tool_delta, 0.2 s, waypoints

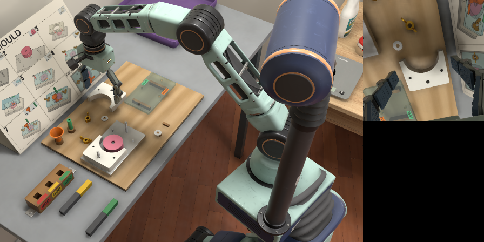R -243 1063 1058, 0 100 0, -85 0 53, 112. Base. Camera 1124, 1 75 66, 100 -1 0

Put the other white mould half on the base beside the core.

R499499507500500500500
